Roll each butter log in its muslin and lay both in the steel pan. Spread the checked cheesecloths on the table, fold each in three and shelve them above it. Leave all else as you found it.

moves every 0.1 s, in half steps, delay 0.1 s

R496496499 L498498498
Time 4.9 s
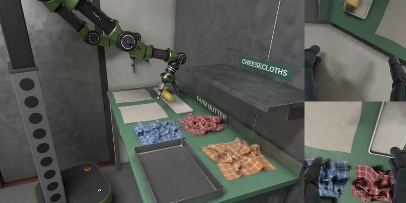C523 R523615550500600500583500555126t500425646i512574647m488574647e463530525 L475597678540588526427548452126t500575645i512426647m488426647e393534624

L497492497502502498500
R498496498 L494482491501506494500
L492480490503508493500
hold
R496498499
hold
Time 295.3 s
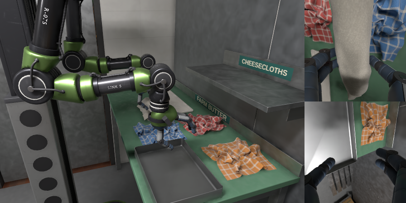C523 R523597403556581519577441526078t500452645i512547647m488547647e419542389 L498611505536593512412537470049t500532645i512464647m488467647e407548496

B499496500
B499496500
B500495500
B500494500
B500492500
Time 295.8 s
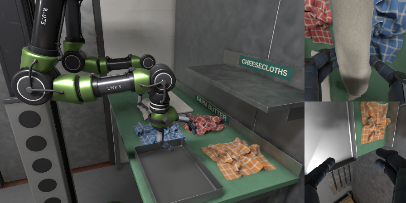C523 R523597401556581519577441526078t500452645i512547647m488547647e420542387 L498611503536593512412538470049t500532645i512464647m488467647e408548494

B499491500
B499491500
B499490500
B499490500
B499489500
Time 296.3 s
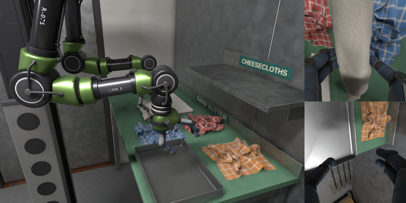C523 R524597396556581519577441526078t500452645i512547647m488547647e421542383 L499611499536593512412538470049t500532645i512464647m488467647e409548489

B499489500
B499489501
B499490501
B499489500
B499489500
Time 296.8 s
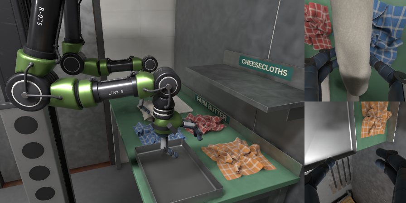C523 R526597391556581519577441526078t500452645i512547647m488547647e422542377 L500611494536593512412538470049t500532645i512464647m488467647e410548484

B499490500
B499491500
B499492500
B500492500
B500493500
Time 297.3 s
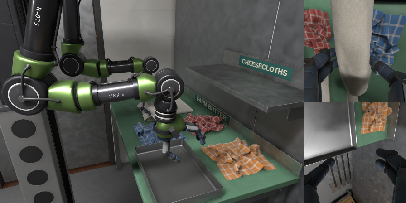C523 R527597386556581519577441526078t500452645i512547647m488547647e423542372 L501611489536593512412538470049t500532645i512464647m488467647e411548479

B500494500
B499496500
B499497500
B500497500
hold
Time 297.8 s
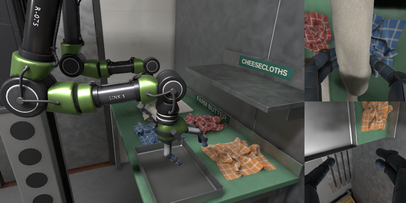C523 R528597383556581519577441526078t500452645i512547647m488547647e424542370 L502611486536593512412537470049t500532645i512464647m488467647e412548476

B500497500
B499494500
B499493500
hold
hold
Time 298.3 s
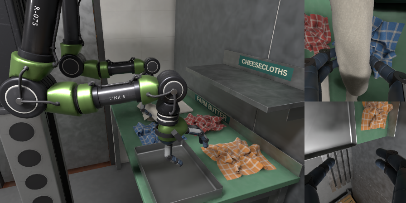C523 R528597381556581519577441526078t500452645i512547647m488547647e425542367 L503611484536593512412537470049t500532645i512464647m488467647e412548474

hold
hold
L498500502
hold
hold
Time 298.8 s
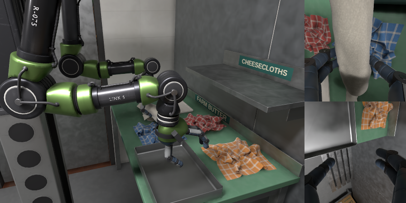C523 R528597381556581519577441526078t500452645i512547647m488547647e425542367 L503611484536593512412538470049t500532645i512464647m488467647e412548474

hold
hold
L501498487
L506498474
L514498454
